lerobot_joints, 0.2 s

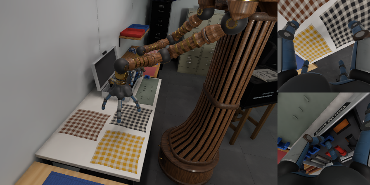R joints 63 49 -105 105 39 -84 58, 612 -244 890, 15 -4 -99, 97 -16 16, 13, tips 0 -11 176, 146 0 158, 0 22 182, -146 0 158. L joints -35 52 82 95 -53 -99 36, 670 385 1000, 0 0 -100, 0 -100 0, 195, tips 0 110 179, 110 0 179, 0 -110 179, -110 0 179. Torso joints 535. Base. Camera 577 1213 1640, -1 -85 -53, -100 -3 6
{"right_j1.pos": 63.1, "right_j2.pos": 49.1, "right_j3.pos": -105.3, "right_j4.pos": 104.6, "right_j5.pos": 38.5, "right_j6.pos": -84.1, "right_j7.pos": 57.8, "right_grip.pos": 7, "right_thumb_x.pos": 0.0, "right_thumb_y.pos": -10.5, "right_thumb_z.pos": 176.3, "right_index_x.pos": 145.6, "right_index_y.pos": 0.0, "right_index_z.pos": 157.8, "right_middle_x.pos": -0.1, "right_middle_y.pos": 21.9, "right_middle_z.pos": 181.6, "right_ring_x.pos": -145.8, "right_ring_y.pos": 0.1, "right_ring_z.pos": 157.6, "left_j1.pos": -34.7, "left_j2.pos": 52.5, "left_j3.pos": 82.1, "left_j4.pos": 94.8, "left_j5.pos": -52.6, "left_j6.pos": -99.1, "left_j7.pos": 35.8, "left_grip.pos": 100, "left_thumb_x.pos": 0.0, "left_thumb_y.pos": 109.7, "left_thumb_z.pos": 178.9, "left_index_x.pos": 109.8, "left_index_y.pos": 0.0, "left_index_z.pos": 178.8, "left_middle_x.pos": 0.0, "left_middle_y.pos": -109.8, "left_middle_z.pos": 178.8, "left_ring_x.pos": -109.8, "left_ring_y.pos": 0.0, "left_ring_z.pos": 178.8, "t1.pos": 534.5, "forward.pos": 0.0, "left.pos": 0.0, "turn_left.pos": 0.0}

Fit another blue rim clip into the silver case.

{"right_j1.pos": 63.1, "right_j2.pos": 49.2, "right_j3.pos": -105.0, "right_j4.pos": 105.2, "right_j5.pos": 38.7, "right_j6.pos": -84.7, "right_j7.pos": 57.9, "right_grip.pos": 12, "right_thumb_x.pos": 0.0, "right_thumb_y.pos": -23.6, "right_thumb_z.pos": 179.3, "right_index_x.pos": 145.5, "right_index_y.pos": 0.0, "right_index_z.pos": 157.9, "right_middle_x.pos": -0.1, "right_middle_y.pos": 20.9, "right_middle_z.pos": 179.6, "right_ring_x.pos": -145.9, "right_ring_y.pos": 0.1, "right_ring_z.pos": 157.5, "left_j1.pos": -34.7, "left_j2.pos": 52.5, "left_j3.pos": 82.1, "left_j4.pos": 94.8, "left_j5.pos": -52.6, "left_j6.pos": -99.1, "left_j7.pos": 35.8, "left_grip.pos": 100, "left_thumb_x.pos": 0.0, "left_thumb_y.pos": 109.7, "left_thumb_z.pos": 178.9, "left_index_x.pos": 109.8, "left_index_y.pos": 0.0, "left_index_z.pos": 178.8, "left_middle_x.pos": 0.0, "left_middle_y.pos": -109.8, "left_middle_z.pos": 178.8, "left_ring_x.pos": -109.8, "left_ring_y.pos": 0.0, "left_ring_z.pos": 178.8, "t1.pos": 534.5, "forward.pos": 0.0, "left.pos": 0.0, "turn_left.pos": 0.0}
